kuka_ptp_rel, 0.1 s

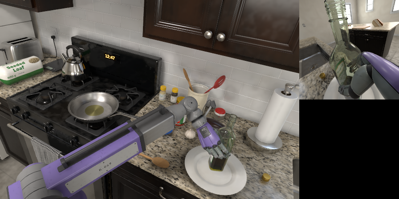R joints 72 102 126 126 87 -45, 95 -688 1061, -16 -70 -69, -97 24 -3, 54, tips 16 11 123, 20 81 123, 3 80 123, -12 80 119, -28 72 108. Torso joints 568. Camera -406 -184 1683, 80 -26 -55, -27 -96 6

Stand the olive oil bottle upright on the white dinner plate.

PTP_REL {A1 0.01, A2 -0.18, A3 -0.4, A4 -0.01, A5 -0.11, A6 0.14}
GRIP(39.8)
